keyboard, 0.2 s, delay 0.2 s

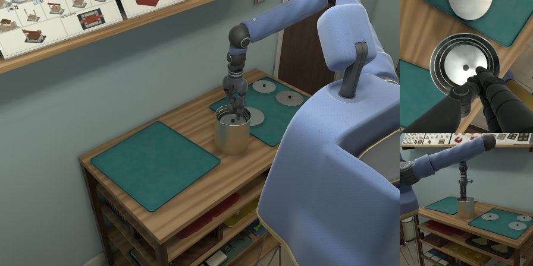R 141 1034 1447, 0 100 -1, 91 0 -42, 0, tips 0 23 175, 15 29 192, -15 29 191. Base. Camera 2081, 0 63 78, 100 1 0

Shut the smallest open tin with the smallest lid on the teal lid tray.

> a11 f4 w7 q7 thumb 0 0 -1 middle 0 -4 -1
